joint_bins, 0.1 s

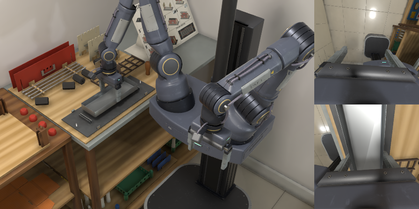R joints 29 3 -25 137 -24 26 -33, 191 -402 68, 0 0 -100, -2 -100 0, 88. L joints -11 6 -1 103 -20 76 17, 386 222 276, 0 0 -100, 0 -100 0, 110. Torso joints 528. Base. Camera 1134 625 1178, -59 -48 -64, -64 77 2

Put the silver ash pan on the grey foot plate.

130 134 128 128 130 121 126 180 128 128 128 128 128 128 128 255 128 128 128 128
